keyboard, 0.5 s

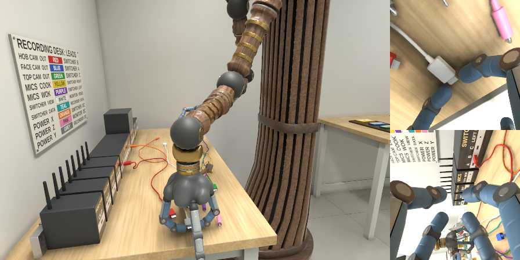R -63 261 1172, -77 15 -62, 53 69 -49, 38, tips 0 -29 179, 29 0 179, 0 28 179, -28 0 179. L -26 430 556, -1 100 3, 98 0 22, 22, tips 0 21 162, 130 0 169, 0 -20 161, -129 0 170. Base. Camera 436, -1 25 97, 100 3 0

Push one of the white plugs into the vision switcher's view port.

L> z10 thumb 0 1 1 index 6 0 -5 middle 0 -2 1 ring -13 0 -9
